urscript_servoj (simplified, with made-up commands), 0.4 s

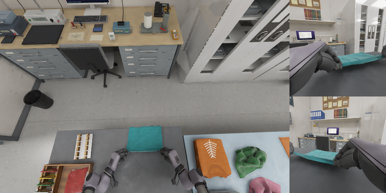R joints -40 10 89 133 -39 -103, 187 -116 849, 36 66 -66, 88 0 48, 0, tips 14 40 125, 21 48 125, 5 48 126, -12 43 55, -28 40 51. L joints -39 11 89 135 -39 -103, 186 122 848, 36 -66 -66, -88 0 -48, 0, tips 14 -40 125, 20 -47 124, 5 -50 127, -12 -43 56, -28 -41 51. Torso joints 641. Base. Camera 220 -2 1731, 41 -1 -91, -3 -100 0
right: servoj([-0.6916, 0.1757, 1.5577, 2.3290, -0.6785, -1.7890])
right: rq_move(255)
right: set_thumb([0.014, 0.040, 0.125])
right: set_index([0.021, 0.048, 0.125])
right: set_middle([0.005, 0.048, 0.126])
right: set_ring([-0.012, 0.043, 0.055])
right: set_little([-0.028, 0.040, 0.051])
left: servoj([-0.6884, 0.1911, 1.5452, 2.3526, -0.6840, -1.7962])
left: rq_move(255)
left: set_thumb([0.014, -0.040, 0.125])
left: set_index([0.020, -0.047, 0.124])
left: set_middle([0.005, -0.050, 0.127])
left: set_ring([-0.012, -0.043, 0.056])
left: set_little([-0.028, -0.041, 0.051])
set_torso([0.641])
set_base([0.000, 0.000, 0.0000])

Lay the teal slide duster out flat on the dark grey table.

right: servoj([-0.7279, 0.1741, 1.4595, 2.4811, -0.7821, -2.0089])
right: set_thumb([0.018, 0.064, 0.115])
right: set_index([0.020, 0.037, 0.120])
right: set_middle([0.005, 0.037, 0.119])
right: set_ring([-0.012, 0.043, 0.056])
right: set_little([-0.027, 0.040, 0.051])
left: servoj([-0.7312, 0.1875, 1.4657, 2.4863, -0.7718, -2.0018])
left: rq_move(254)
left: set_thumb([0.018, -0.065, 0.115])
left: set_index([0.020, -0.037, 0.121])
left: set_middle([0.005, -0.037, 0.120])
left: set_ring([-0.012, -0.042, 0.056])
set_base([0.000, 0.000, 0.0002])
